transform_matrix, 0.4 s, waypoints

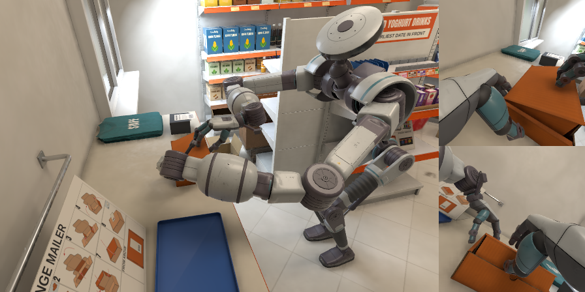R 773 27 921, 61 -1 -80, 80 -1 61, 42, tips 21 27 153, 29 89 155, 6 89 155. L 891 107 860, -41 -42 -81, -71 70 -1, 92, tips 21 -2 153, 30 -115 155, 6 -114 154. Base. Camera 916 999 1509, -18 -84 -52, -97 23 -3
right matrix: 0.014 0.796 0.606 0.773 1.000 -0.012 -0.009 0.027 0.000 0.606 -0.796 0.921; gripper: 0.042; thumb: 0.021 0.027 0.153; index: 0.029 0.089 0.155; middle: 0.006 0.089 0.155
left matrix: -0.569 -0.714 -0.408 0.891 -0.574 0.701 -0.424 0.107 0.589 -0.007 -0.808 0.860; gripper: 0.092; thumb: 0.021 -0.002 0.153; index: 0.030 -0.115 0.155; middle: 0.006 -0.114 0.154
base: 0.000 0.000 0.000

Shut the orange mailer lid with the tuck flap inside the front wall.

right matrix: 0.013 0.962 0.272 0.766 1.000 -0.011 -0.006 0.026 -0.003 0.272 -0.962 0.921; thumb: 0.022 0.026 0.153
left matrix: -0.570 -0.712 -0.410 0.891 -0.572 0.703 -0.423 0.107 0.589 -0.006 -0.808 0.859; index: 0.030 -0.113 0.155
